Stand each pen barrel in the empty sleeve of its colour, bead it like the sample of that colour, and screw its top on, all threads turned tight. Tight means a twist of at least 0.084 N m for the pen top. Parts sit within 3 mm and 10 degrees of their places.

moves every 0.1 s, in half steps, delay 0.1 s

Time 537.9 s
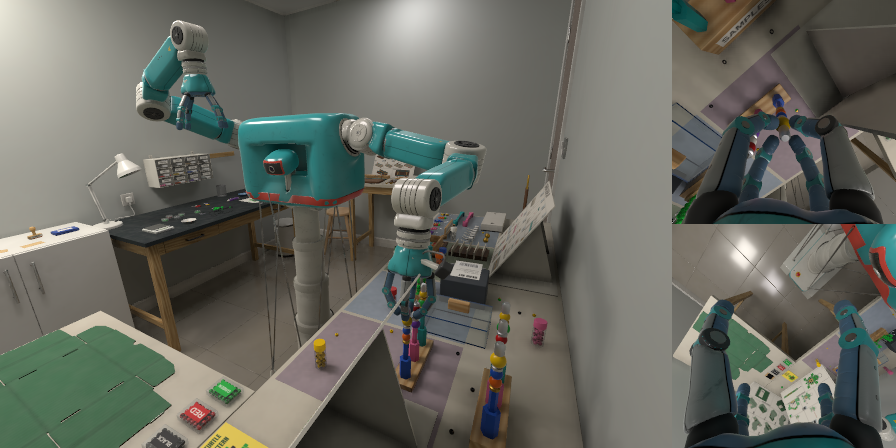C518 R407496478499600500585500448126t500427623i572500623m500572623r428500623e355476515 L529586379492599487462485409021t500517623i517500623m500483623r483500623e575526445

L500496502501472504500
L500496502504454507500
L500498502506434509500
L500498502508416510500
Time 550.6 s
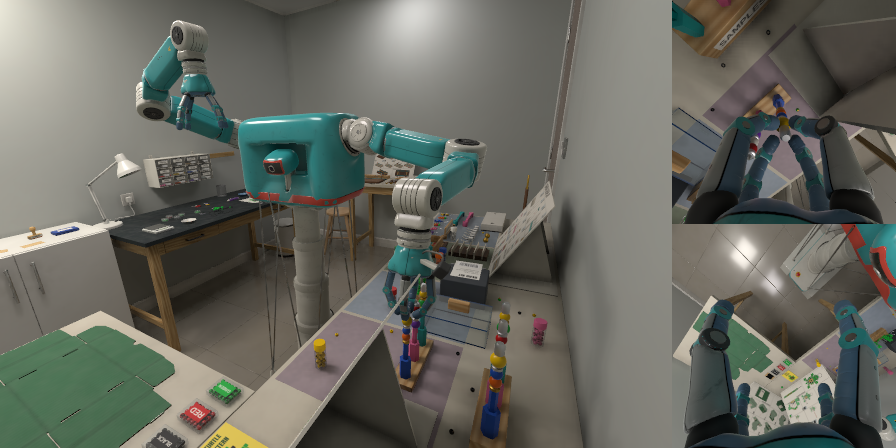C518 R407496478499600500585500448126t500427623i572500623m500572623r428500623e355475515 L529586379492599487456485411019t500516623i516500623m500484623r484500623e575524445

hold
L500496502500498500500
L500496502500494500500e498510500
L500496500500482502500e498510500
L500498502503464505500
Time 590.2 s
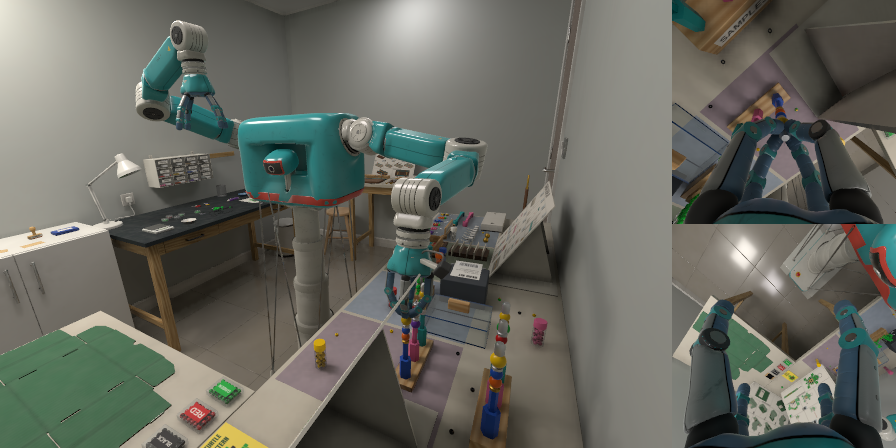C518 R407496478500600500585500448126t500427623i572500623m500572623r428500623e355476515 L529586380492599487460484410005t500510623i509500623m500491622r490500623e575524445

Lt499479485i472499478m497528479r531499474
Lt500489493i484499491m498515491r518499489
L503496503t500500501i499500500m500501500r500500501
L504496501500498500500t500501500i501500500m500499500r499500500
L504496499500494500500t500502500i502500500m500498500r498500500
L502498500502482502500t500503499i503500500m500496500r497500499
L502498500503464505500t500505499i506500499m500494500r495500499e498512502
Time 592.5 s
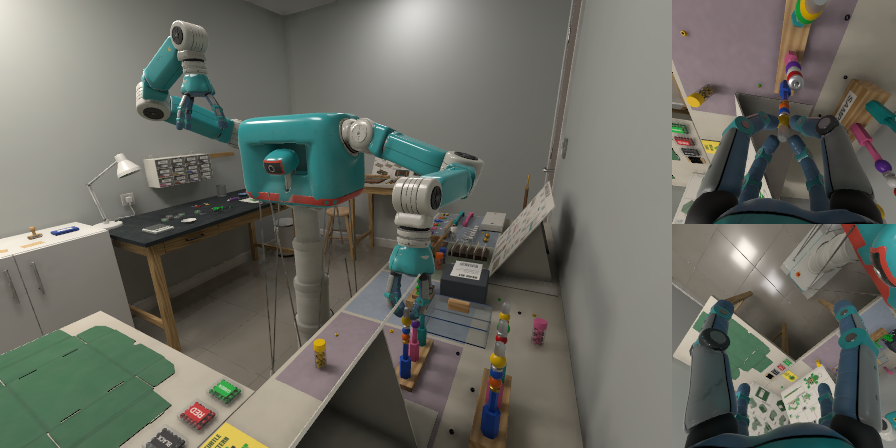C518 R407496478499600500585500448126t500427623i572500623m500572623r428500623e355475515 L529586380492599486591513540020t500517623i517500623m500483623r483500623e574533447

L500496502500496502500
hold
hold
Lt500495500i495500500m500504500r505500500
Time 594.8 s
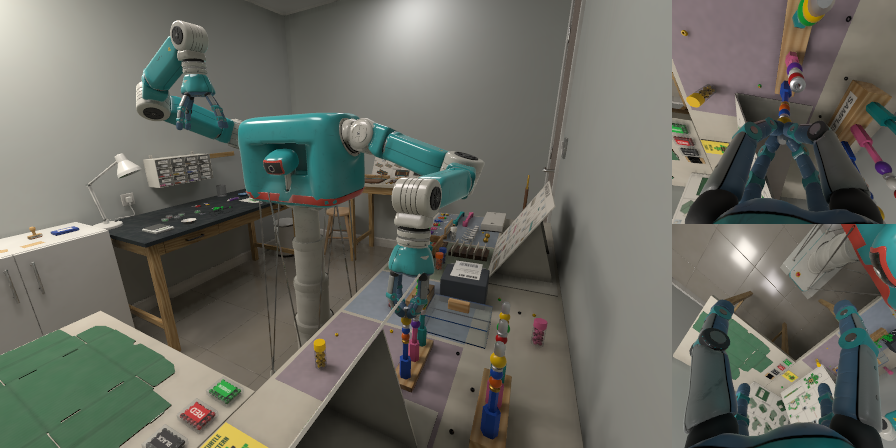C518 R407496478499600500585500448126t500427623i572500623m500572623r428500623e355475515 L529586380492599486590513541005t500507621i508500622m500488623r490500623e574532447

L499498504496554493500i473498479m499531476r530498476
L499498504496556491500i474498480m499532475r530498476
L498498502494556491500i475498480m499532475r531498476
L498496502494556493500t499487490i478498483m499532475r532498475
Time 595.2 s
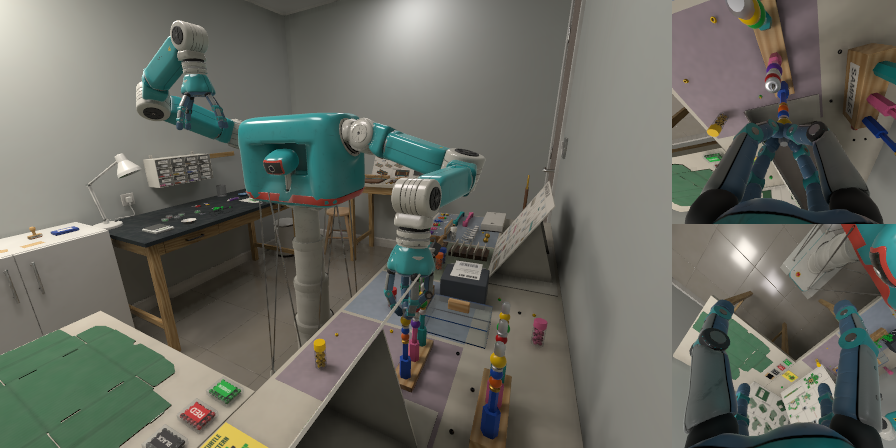C518 R407496478499600500585500448126t500427623i572500623m500572623r428500623e355475515 L529586380493599486600507495004t500505620i505500621m500488623r488500623e575530446

L499496504496556493500t499487491i478497484m498532476r532497475
L499496504496556493500t499487491i478497484m498532475r533497475
L497496505496556493500t499487491i478497483m498532475r533497474
L497496505494556493500t499487491i478497483m498532475r533497474
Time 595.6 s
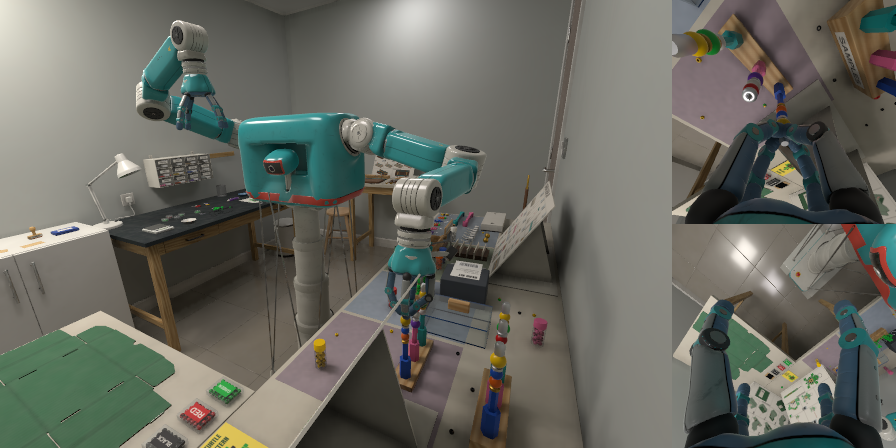C518 R407496478499600500585500448126t500427623i572500623m500572623r428500623e355475515 L529586380492599486589501454004t500505621i505500621m500488623r488500624e575528446

L497496505494556493500t499487491i478496484m497532475r533497474
L497496505496556493500t499487491i479496484m497532475r533497474
L497496507496556493500t499487491i479496484m497532474r533497473
L495498507494556493500t499487491i479496484m497532474r533496473
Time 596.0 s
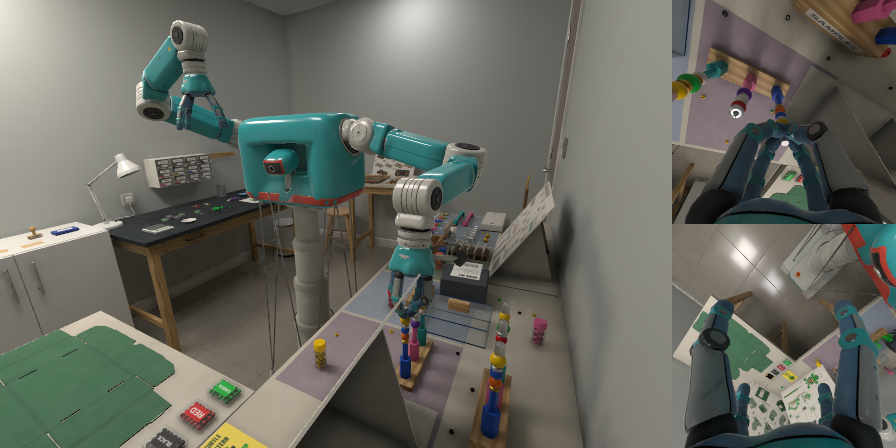C518 R407496478499600500585500448126t500427623i572500623m500572623r428500623e355475515 L529586379492599487562494422004t500505621i505500621m500488623r488500624e575527446

L495498507494558493500t499487491i479496484m497532474r533496473
L495496507496558493500t499487492i480496486m497531475r534496473
L495496507496556493500t499487491i481496486m496531474r535496472
L496496509494556493500t498486491i481496487m496531475r535496472
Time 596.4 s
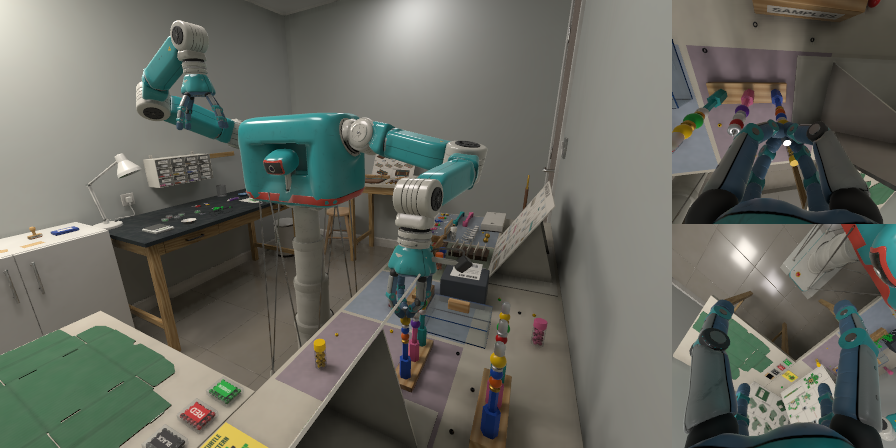C518 R407496478499600500585501448126t500427623i572500623m500572623r428500623e355475515 L529586379492599487524489404003t500507622i505500621m500490622r486500624e575526445

L497496507494556493500t498485490i481496487m496530476r535497472e500502500
L497496507496556493500t498485490i481496487m496529476r536497471
L497496507497544495500t498484489i483496488m496527477r536497471
L495496507500522498500t498483489i483496488m495527478r536497471
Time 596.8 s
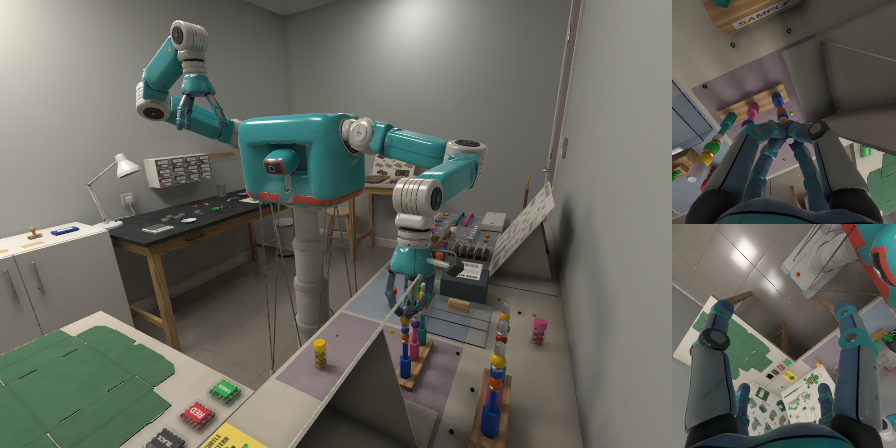C518 R407496478499600500585501448126t500427623i572500623m500572623r428500623e355476515 L529586380492599487483485402002t500509623i504500621m500493621r486500624e575525445

Lt498483489i483496489m495527478r536497471
L497496507500502500500t498483488i484497489m495527478r536497470
Lt498483488i484497489m495527478r536497470
Lt499491495i491498495m498515491r521498488
L497496505t500500501i499500500m500501500r501500500
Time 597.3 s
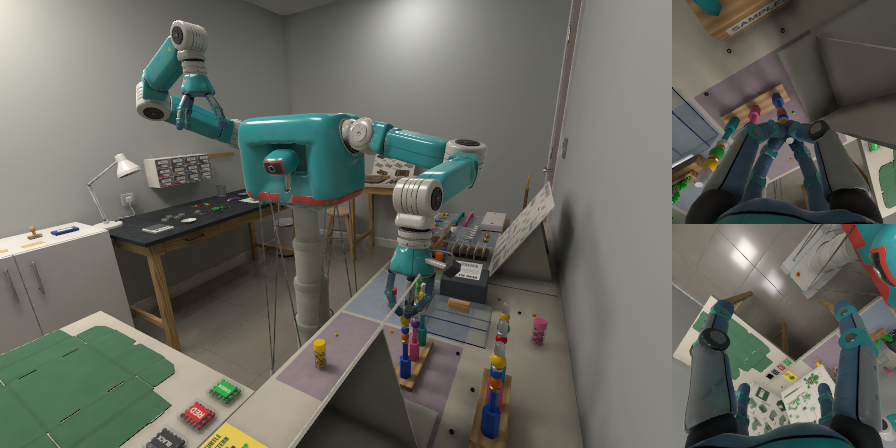C518 R407496478499600500585500448126t500427623i572500623m500572623r428500623e355475515 L529586379492599487478485404003t500509623i505500621m500493621r486500624e575525445

L499496504500498500500t500501500i501500500m500499500r499500500
L500496502500494502500t500502499i502500499m500497499r497500499
L500498500503484503500t500502498i503500499m500496499r497500499
L498498500503474503500t500505499i509500500m500493500r495500499
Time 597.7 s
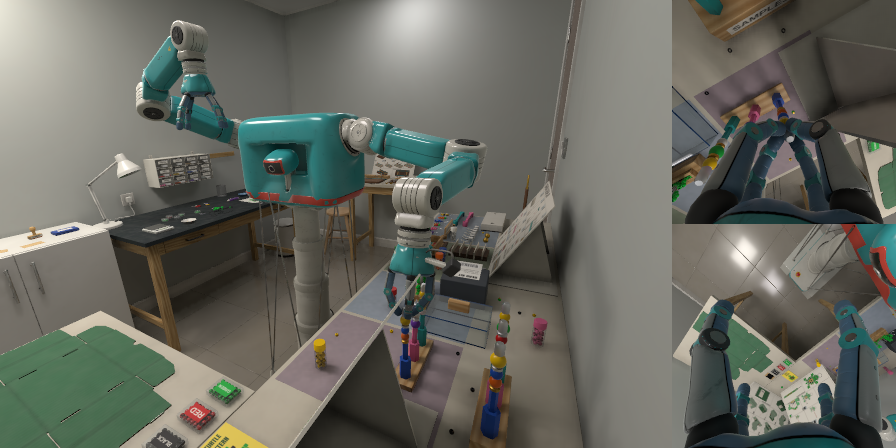C518 R407496478499600500585500448126t500427623i572500623m500572623r428500623e355475515 L529586380492599487479485403008t500512624i507500622m500491621r483500625e575525445

L498496500505466503500t500506500i509500501m500494502r498500500
L500496500507464503500t500504500m500495502r500500499
L500496500508466500500t500501501i504500502m500497502r502500500
L500496500512470498500i503500501
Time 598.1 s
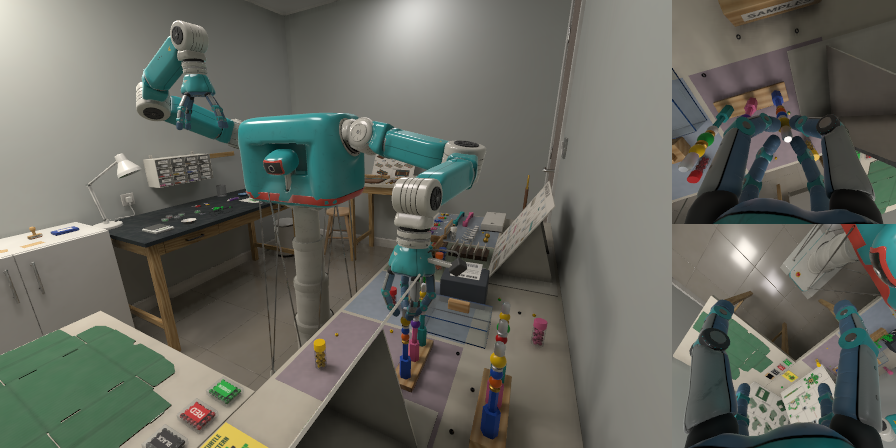C518 R407496478499600500585500448126t500427623i572500623m500572623r428500623e355475515 L529586379492599488500488401019t500517623i514500622m500485622r480500624e574526444

L500498498511474496500r501500500
L498498498511480496500m500499500
L498498498509484496500
L500496498509488494500
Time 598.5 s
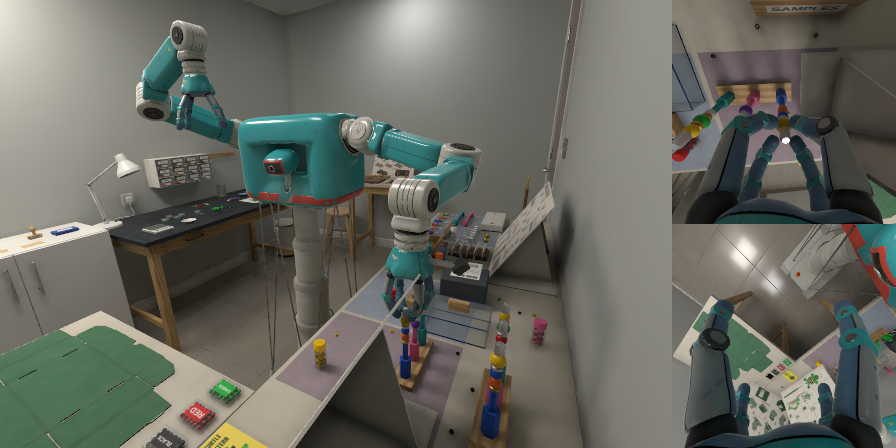C518 R407496478499600500585500448126t500427623i572500623m500572623r428500623e355475515 L529586379497600496523497403021t500517624i518500623m500483623r482500623e570527441

L500496500507492496500
hold
hold
hold
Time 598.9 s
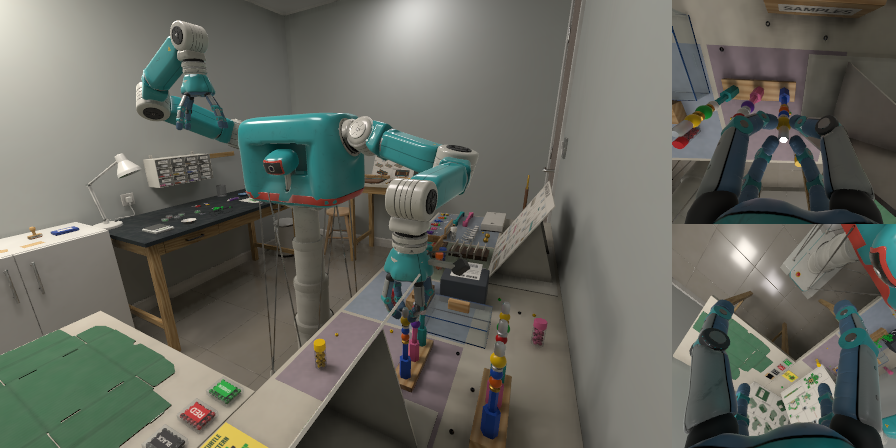C518 R407496478499600500585500448126t500427623i572500623m500572623r428500623e355475515 L529586379499600501529501404022t500517624i518500623m500482623r482500623e568528439

hold
Lt500495500i496500500m500504500r505500500
Lt500494500i495500500
Lt500494499i495500500m500504500r506500499
Lt500494499i495500500m500505500r506500499
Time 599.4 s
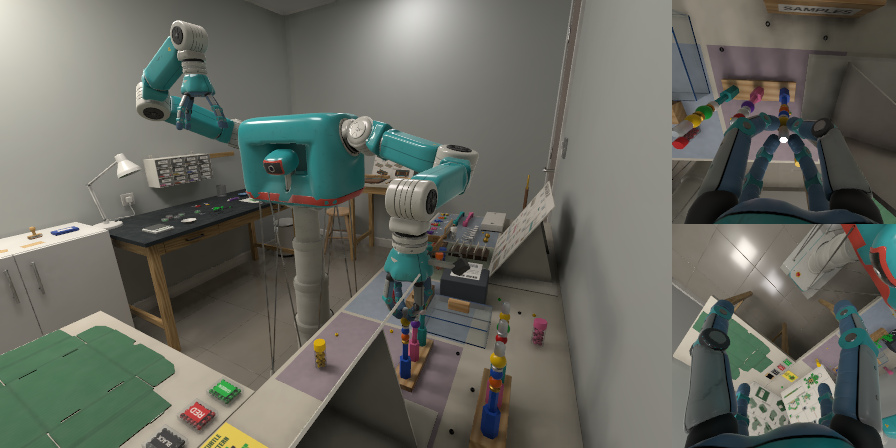C518 R407496478499600500585500448126t500427623i572500623m500572623r428500623e355475515 L529586379499600501529501404014t500513624i515500623m500485623r486500624e568527439

Lt500495500i495500500m500505500r505500500
Lt500497500i495500500m500503500r505500500
Lt500499499i498500499r502500499
Lt500495497i493500496m500508496r507500496
Lt500492495i489500493m500513493r511500493
Lt500490494i486500492m500515491r514500492
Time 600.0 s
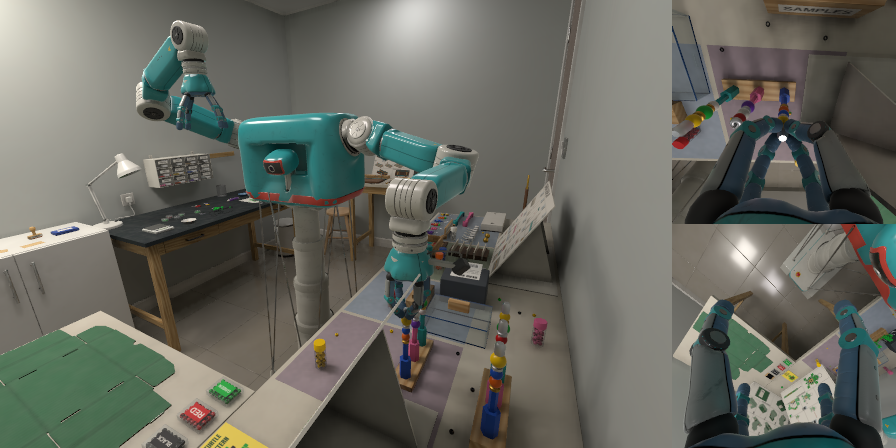C518 R407496478499600500585500448126t500427623i572500623m500572623r428500623e355475515 L529586379499600501529501404008t500509623i511500623m500488624r489500623e568527439

L500498502t500491495i487500493m500514492
Lr513500493
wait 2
Lt500496498i494500497m500507497r507500497
Lt500499500i499500500m500501500r501500500
Lt500501500i501500500m500499500r499500500
Lt500503500i503500500m500497500r497500500
Lt500504499i504500499m500496499r496500499
Lt500508500i507500500m500493500r493500500
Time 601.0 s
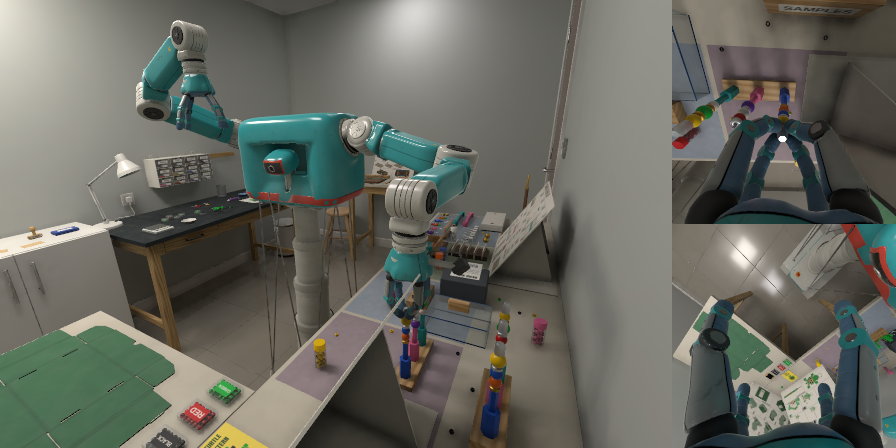C518 R407496478499600500585500448126t500427623i572500623m500572623r428500623e355475515 L529586379499600500529501404011t500510623i512500623m500486624r488500623e568527439

Lm500496500
hold
Lt500502500
hold
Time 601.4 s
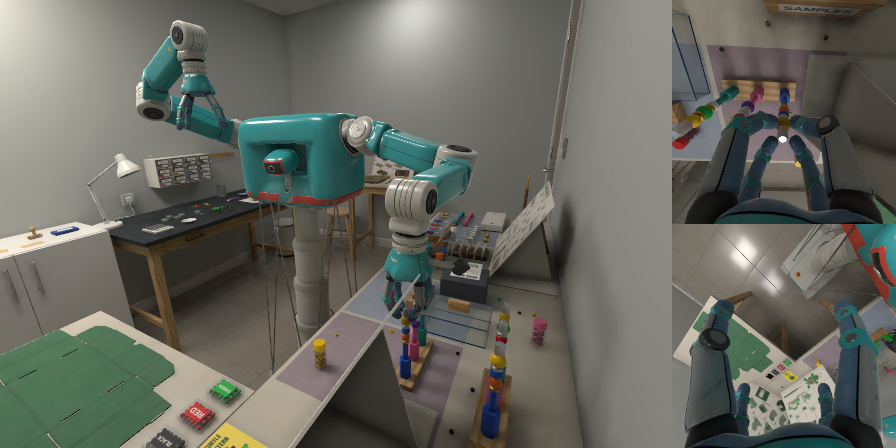C518 R407496478499600500585500448126t500427623i572500623m500572623r428500623e355475515 L529586379499600501529501404023t500517623i518500623m500481623r482500623e568528439

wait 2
L502466502t500498499i496500498m500504498r504500498
L506438509t500494498i491500496m500509496r510500496
L522444536498496500500t500499500i498500499m500503499r503500499
L541464567498494500500t500497499i495500498m500505498r505500498
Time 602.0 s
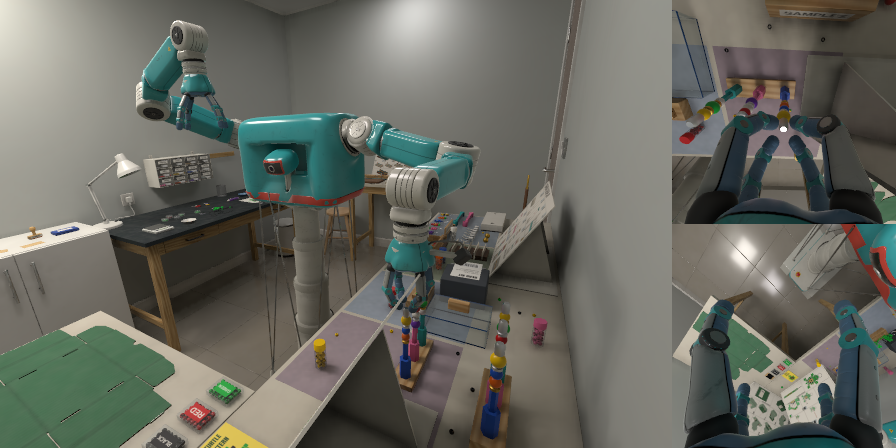C518 R407496478499600500585500448126t500427623i572500623m500572623r428500623e355475515 L529580379499600500529500404018t500516622i515500622m500485622r485500622e569524440

L553480585498492502500t500502501i504500502m500496502r496500502e575438566
Re500500500 L551490587498492502500i503500502m500497502e566416570
L537496568498494502500e539414551
L524498544500496502500
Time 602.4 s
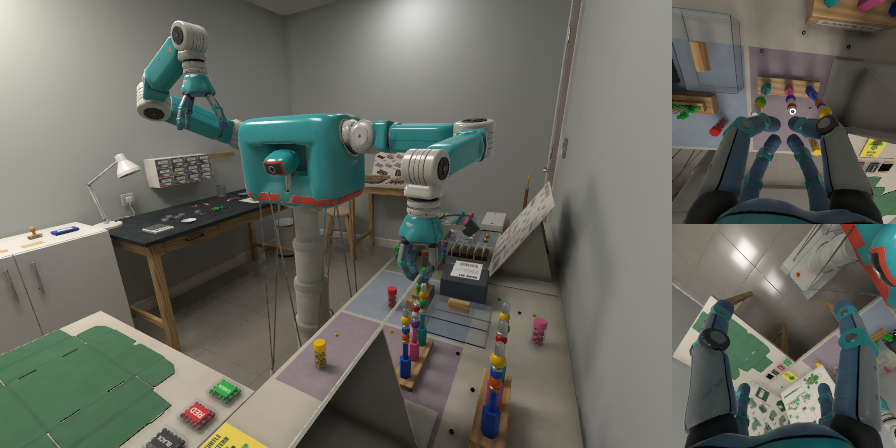C518 R407496478499600500585501448126t500427623i572500623m500572623r428500623e355476515 L539575396499600498534499406018t500516623i515500622m500485622r485500622e584509453

L520502535502496502500
L521502532500496502500e504452520
L519502533e511476524
L522504544500496500500e529518539
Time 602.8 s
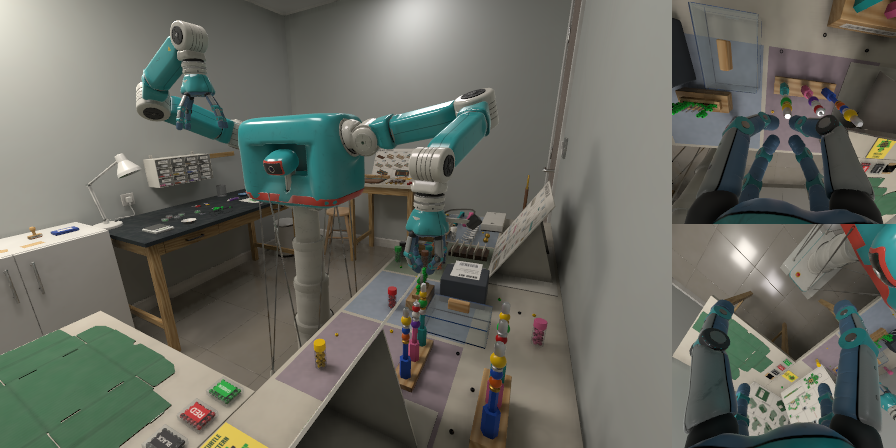C518 R407496478500600500585500448126t500427623i572500623m500572623r428500623e355475515 L543575405497600498537499407020t500517623i516500623m500484623r483500623e587495459

L536508564500494502500e555568574
L552510579498492502500
L558512588496490501500
L554512591498490500500e536578619
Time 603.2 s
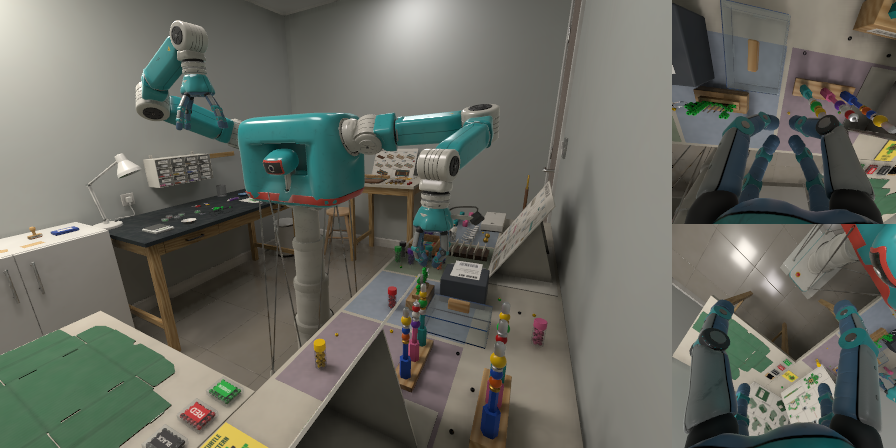C518 R407496478500600500585500448126t500427623i572500623m500572623r428500623e355475515 L551577418496600497541499409020t500517623i516500623m500484623r483500623e596506474

L552514591498492500500e522594632
L552518591498492502500e502594635
L555518593498490502500e484586636
L553518593498490500500e467580634
